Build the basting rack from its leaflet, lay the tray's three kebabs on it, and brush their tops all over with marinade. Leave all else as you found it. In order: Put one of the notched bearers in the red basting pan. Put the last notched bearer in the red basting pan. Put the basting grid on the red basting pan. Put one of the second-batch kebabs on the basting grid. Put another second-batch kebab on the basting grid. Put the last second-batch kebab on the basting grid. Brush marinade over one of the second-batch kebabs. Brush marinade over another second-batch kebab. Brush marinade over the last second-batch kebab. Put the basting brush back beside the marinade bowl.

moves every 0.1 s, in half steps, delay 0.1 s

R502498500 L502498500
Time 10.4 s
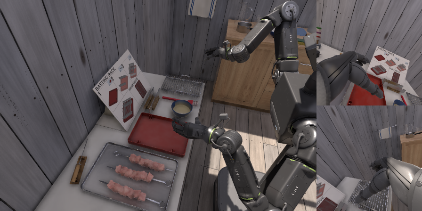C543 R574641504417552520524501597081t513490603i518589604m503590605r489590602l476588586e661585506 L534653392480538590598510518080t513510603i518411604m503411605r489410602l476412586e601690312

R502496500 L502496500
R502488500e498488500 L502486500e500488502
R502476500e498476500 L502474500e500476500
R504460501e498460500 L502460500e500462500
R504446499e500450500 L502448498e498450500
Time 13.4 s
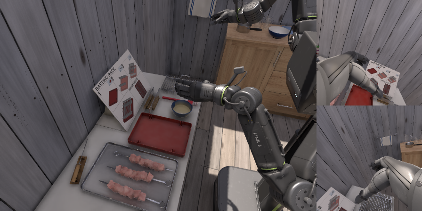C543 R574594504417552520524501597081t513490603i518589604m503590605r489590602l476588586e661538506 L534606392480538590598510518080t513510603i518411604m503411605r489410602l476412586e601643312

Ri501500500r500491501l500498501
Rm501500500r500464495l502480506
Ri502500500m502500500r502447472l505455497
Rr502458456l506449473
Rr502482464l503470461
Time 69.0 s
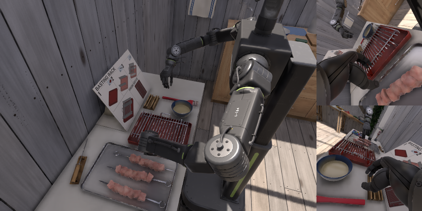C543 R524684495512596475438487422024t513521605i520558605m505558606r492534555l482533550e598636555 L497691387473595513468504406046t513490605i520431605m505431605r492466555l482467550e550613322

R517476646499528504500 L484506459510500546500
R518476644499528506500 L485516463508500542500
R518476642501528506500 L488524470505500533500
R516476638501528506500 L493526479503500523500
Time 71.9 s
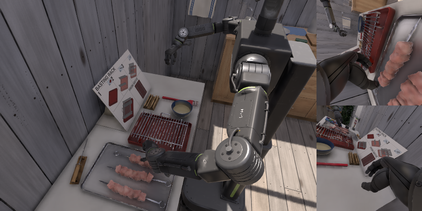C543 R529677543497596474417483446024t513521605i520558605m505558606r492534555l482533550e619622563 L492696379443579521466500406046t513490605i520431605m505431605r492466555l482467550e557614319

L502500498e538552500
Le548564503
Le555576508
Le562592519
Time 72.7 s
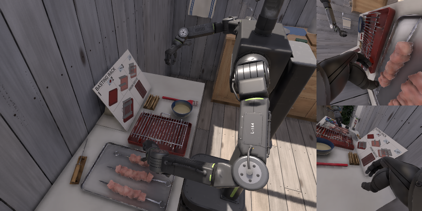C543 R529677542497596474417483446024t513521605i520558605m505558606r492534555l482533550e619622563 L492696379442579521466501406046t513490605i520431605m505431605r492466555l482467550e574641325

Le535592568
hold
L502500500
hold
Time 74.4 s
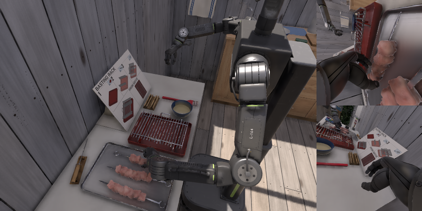C543 R529677543497596474417483446024t513521605i520558605m505558606r492534555l482533550e619622563 L492709379442579521467500406046t513490605i520431605m505431605r492466555l482467550e579658339

hold
hold
hold
Lt500498500i500503500m500503500
Lt500492500i500508500m500508500
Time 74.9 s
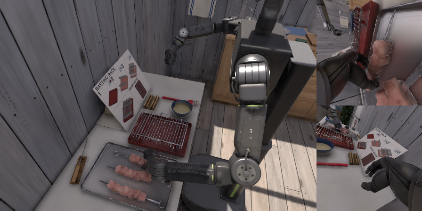C543 R529677543497596474417483446024t513521605i520558605m505558606r492534555l482533550e619622563 L492711378442579520467500406046t513490605i520431605m505431605r492466555l482467550e579658339

Lt500488500i500512500m500512500
Lt500489500i500510500m500510500
Lt500496499i500502500m500501499
Lt500488497i499505499m500502498r500500498l500500498
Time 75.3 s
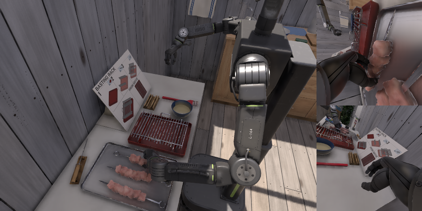C543 R529677543497596474417483446024t513521605i520558605m505558606r492534555l482533550e619622563 L492710378442579520467500406029t513483605i520440606m505442606r492466555l482467550e579658339

Lt501480494i499509498m500506497l501500498
Lt501481494i499510497m500508497r500500497
Lt502479494i499514497m499511497l501500498
L502492500t501487497i499511498m499508499r500500498
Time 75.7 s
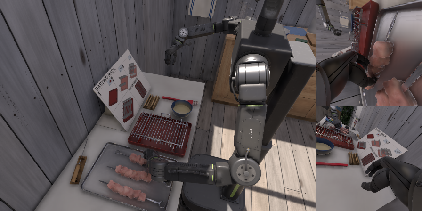C543 R529677543497596474417483446024t513521605i520558605m505558606r492534555l482533550e619622563 L492711378442579520467500406025t513479604i520440605m506442604r492466553l483467548e579658339

L502482498r500500498l500500498
L502464498m500505498r500500498l500500498
L502448498t501486496m501504498r500500498
L502436500
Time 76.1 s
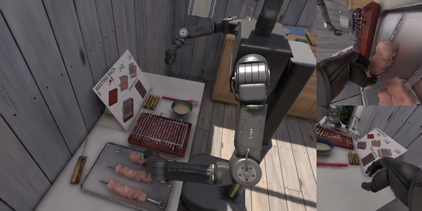C543 R529677543497596474417483446024t513521605i520558605m505558606r492534555l482533550e619622563 L492707378442579520467500406024t513479604i520441606m505445604r492467550l483467545e579656337

L502434500t502483495i498511497r499499498l500499499
L502442500t502481494i498512496m500506498
L502458500t502480494i498513496m500507498l500499499
L500474500r500499499l500499499
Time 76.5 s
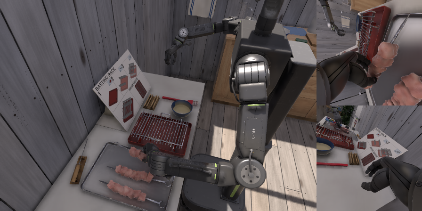C543 R529677543497596474417483446024t513521605i520558605m505558606r492534555l482533550e619622563 L492698378442579520467500406023t513479604i520441605m505445604r492466548l482466544e579653334

hold
Lr500499499l500499499
L502496498
hold
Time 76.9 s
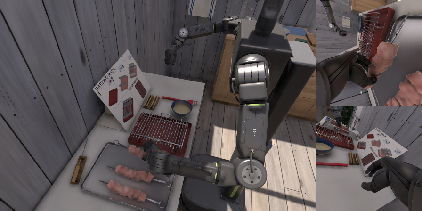C543 R529677543497596474417483446024t513521605i520558605m505558606r492534555l482533550e619622563 L492696378442579520467500406023t513479604i521441605m505445605r492465547l482465543e579653334

hold
L506492511
L512486526500498498500
L523476550499496496500
L534466572499494496500t503480493i498513496r500499500
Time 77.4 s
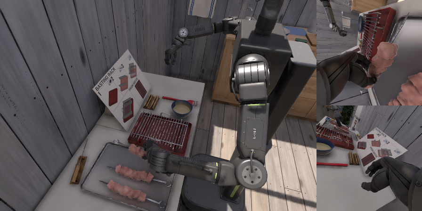C543 R529677542497596474417483446024t513521605i520558605m505558606r492534555l482533550e619622563 L493695381442579520467500405023t513479604i521441605m505445605r492465547l482465543e580653334

L542458589499492494500
L544454597499490494500
L546452602499490494500
L546454602501490494500e493520521
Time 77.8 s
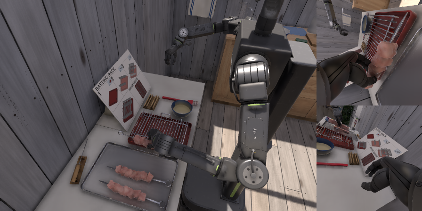C543 R529677543497596474417483446024t513521605i520558605m505558606r492534555l482533550e619622563 L499689394444581516472499404023t513478604i521441605m506445605r492464547l482465543e581653334

L543462595501492494500e492528529
L539476582501494494500
L528490559
L519502535500498498500
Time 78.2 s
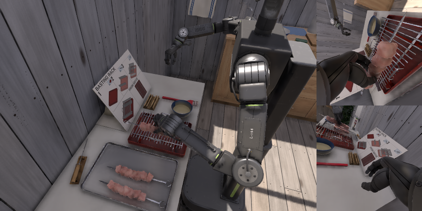C543 R529677543497596474417483446024t513521605i520558605m505558606r492534555l482533550e619622563 L505684409446583513476500403023t513478604i521441605m506445605r492464547l482465543e580658339

L510504518
hold
hold
hold
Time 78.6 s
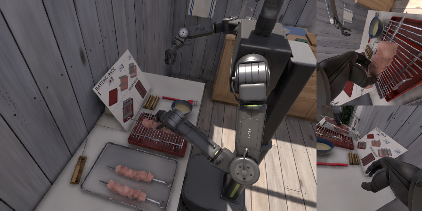C543 R529677543497596474417483446024t513521605i520558605m505558606r492534555l482533550e619622563 L507684413446584513477500403023t513478604i521441605m506445605r492464547l482465543e580659340

hold
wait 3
Lt503481494i497514496
L503498496
hold
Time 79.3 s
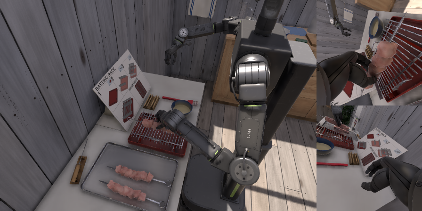C543 R529677543497596474417483446024t513521605i520558605m505558606r492534555l482533550e619622563 L507684413447584513477500403023t514479604i520441605m505445605r492464547l482465543e580659340

hold
hold
L503506496
L503514496
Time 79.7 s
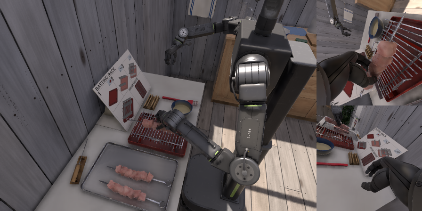C543 R529677543497596474417483446024t513521605i520558605m505558606r492534555l482533550e619622563 L507685412446583513477500403023t515479604i520441605m505445605r492464547l482465543e580658340

L505526495t501481494m500505498
L505536493500500502500
L505542495
L503546494
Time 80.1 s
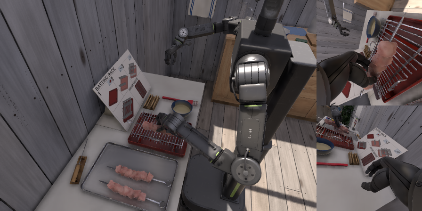C543 R529677543497596474417483446024t513521605i520558605m505558606r492534555l482533550e619622563 L507690412446583513477500403023t514479604i520441605m505445605r492464547l482465543e582659340

L503546496
L503542496
L502534498
L502524498t500481494
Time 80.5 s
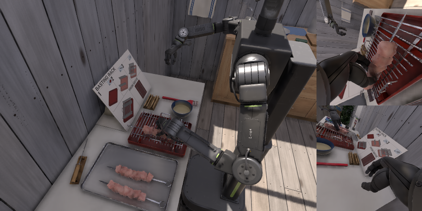C543 R529677543497596474417483446024t513521605i520558605m505558606r492534555l482533550e619622563 L507697411446583513477500403023t514479604i520441605m505445605r492464547l482465543e583660341

hold
hold
hold
hold
L502502498t501490498i499507498m500503499
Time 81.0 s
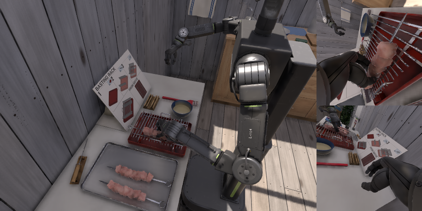C543 R529677543497596474417483446024t513521605i520558605m505558606r492534555l482533550e619622563 L507699411446583513477500403023t513478604i520441605m505445605r492464547l482465543e584660341

Lt501500500i500500501m500501500e505506507
Lt500501500i500499500m500499500
Lt500501500i500498500m500498500
Lt500501499i500498499m500497500
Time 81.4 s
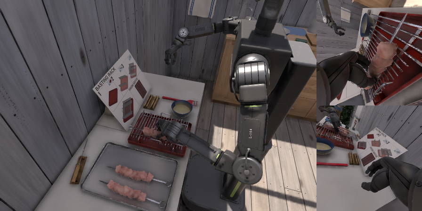C543 R529677543497596474417483446024t513521605i520558605m505558606r492534555l482533550e619622563 L507699411446583513477500403027t513481604i520439606m505444605r492464547l482465543e584661342

Lt500501500i500497500m500496501
Lt500502500m500496500
Li500499500
L500492500i500502500m500498500r500500501l500500501
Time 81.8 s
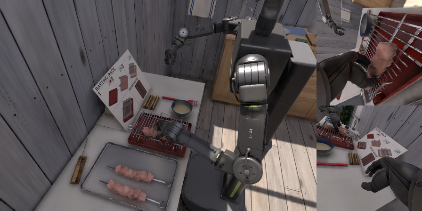C543 R529677543497596474417483446024t513521605i520558605m505558606r492534555l482533550e619622563 L507699411446583513477500403032t513483604i520436605m505440605r492464547l482465543e584661342

L500482500i500502500l501502502
L499464494i500501500m500499500r500502505l501502504
L494446485m500499500r500501503l500501503
L485436463502500502500r500502504
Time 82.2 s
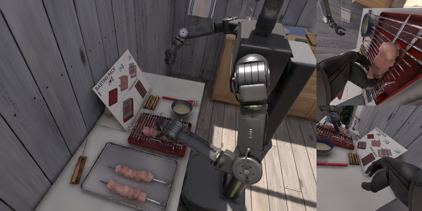C543 R529677543497596474417483446024t513521605i520558605m505558606r492534555l482533550e619622563 L507696411446583513477500403033t513484604i520438605m505438605r492465550l482467546e583659341

L469436437r500502503l500500501
L455446409501502504500r500501503l500500501e482456455
L442458386501504504500l500500501e484458459
L436474373501504506500l500500501
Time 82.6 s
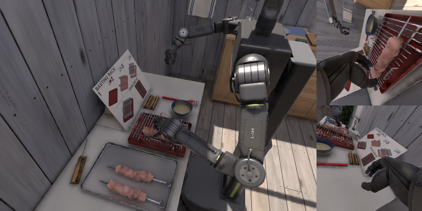C543 R529677543497596474417483446024t513521605i520558605m505558606r492534555l482533550e619622563 L503687403445582513477500403033t513484604i520438605m505438605r492467554l482467547e581655336

L432490369501504506500r500499501l501501502
L432508367501504506500
L432524369501504506500l500500501
L439540380l500500501
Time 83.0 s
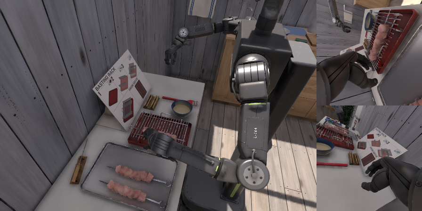C543 R529677543497596474417483446024t513521605i520558605m505558606r492534555l482533550e619622563 L491685380443581516473500404033t513484604i520438605m505438605r492466555l482468549e577649331

L448552397501502504500
L465554424499500504500
L480546455
L491534477
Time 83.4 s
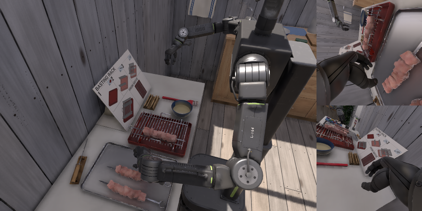C543 R528677542497596474417483446024t513521605i520558605m505558606r492534555l482533550e619622563 L483692366442579518472501404033t513484604i520438605m505438605r492466555l482468550e573650332

hold
hold
hold
L502500500500500500500
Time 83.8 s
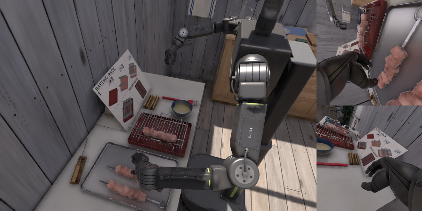C543 R529677543497596474417483446024t513521605i520558605m505558606r492534555l482533550e619622563 L482696363441579517472500404033t513484604i520438605m505438605r492466555l482468550e572651333

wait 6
L502498500
hold
hold
L502504500t500506500i500494500m500494500
L502512500t500507500i500493500m500493500
L502524500
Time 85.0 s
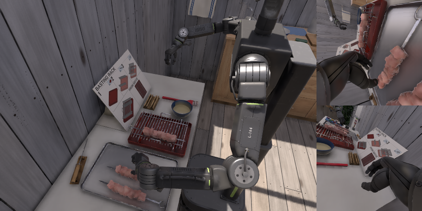C543 R529677543497596474417483446024t513521605i520558605m505558606r492534555l482533550e619622563 L482697363441579517472500404042t513488604i520433605m505433605r492466555l482468550e571651333

L502534500
L502544500500502500500
L502548500
L502550500
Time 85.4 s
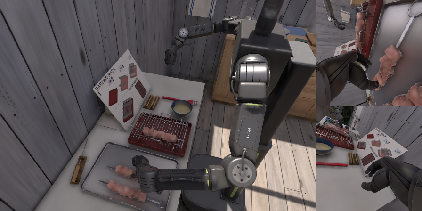C543 R529677543497596474417483446024t513521605i520558605m505558606r492534555l482533550e619622563 L482703363441579518472500404047t513490604i520431605m505431605r492466555l482468550e570653336

L502546500
L502538500
L502528500
hold
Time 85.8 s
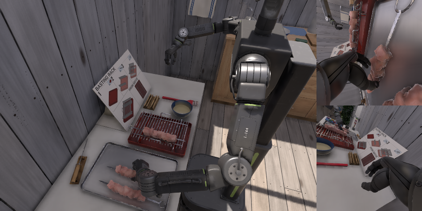C543 R529677543497596474417483446024t513521605i520558605m505558606r492534555l482533550e619622563 L481710364441579518471500404047t513490604i520431605m505431605r492466555l482468550e569655338

hold
hold
hold
Lt500496500i500503500m500502500
Lt500491500i500508500m500508500
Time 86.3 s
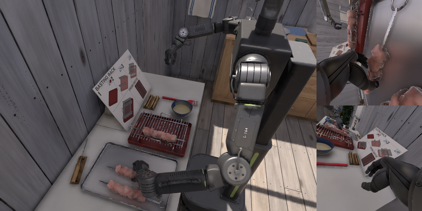C543 R529677543497596474417483446024t513521605i520558605m505558606r492534555l482533550e619622563 L482711364441579518472500404046t513490604i520432605m505431605r492466555l482468550e569656339

Lt500487500i500512500m500512500
Lt500499500i500511500m500511500
Lt500498500i500499500m500498500
Lt501488498i499502499m500499499r500500498l500500498
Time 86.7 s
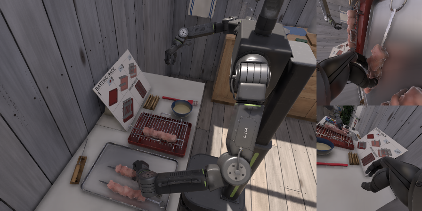C543 R529677543497596474417483446024t513521605i520558605m505558606r492534555l482533550e619622563 L482710364441579518472500404033t513486605i520440606m505441605r492466555l482468550e569656339

L500500498t502478494i499504498m500504497l501500498
Lt501481495i499509498r500500497
L502498500t501480495i499515497m500512497l501499498
L502490500t501482495r500500498
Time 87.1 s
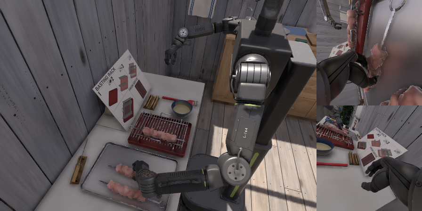C543 R529677543497596474417483446024t513521605i520558605m505558606r492534555l482533550e619622563 L481711364441579518472500404028t513480604i519439605m506439604r492466552l483467548e569656339

L502482500t501481495r500500498l500500498
L502464498t501482496i499509498m499508498r500500498l500500498
L502448498t501485496i499507498m499506498r500500498
L502434500r500500498l500500498
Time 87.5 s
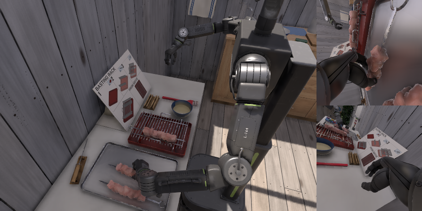C543 R528677542497596474417483446024t513521605i520558605m505558606r492534555l482533550e619622563 L481706364441579517472500404028t512481604i520441605m505441605r492466550l482467545e570654337

L502432500t502482496i499508498m500507498r500500498
L502444500t502480495i499510498m500508497l500499499
L502458500t503478494m499509497r500499499l500499499
L502474500i499511497
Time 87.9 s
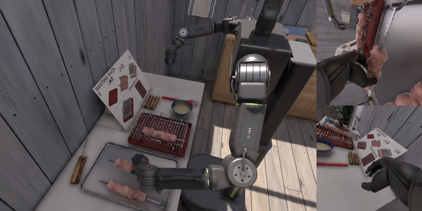C543 R529677543497596474417483446024t513521605i520558605m505558606r492534555l482533550e619622563 L481697364441579517472500404027t512481604i520441605m506441605r492466548l482466544e571651334

Lt503477493i499513497m499512496l500499499
Lt502477493r499499499
hold
hold
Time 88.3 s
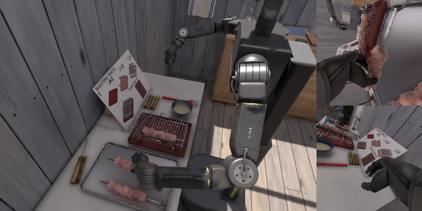C543 R529677542497596474417483446024t513521605i520558605m505558606r492534555l482533550e619622563 L481696364441579518472500404026t513481605i520442605m505442605r491465547l482465543e571651333

hold
L508494511
L515492524
L527486550500500502500
L538482572
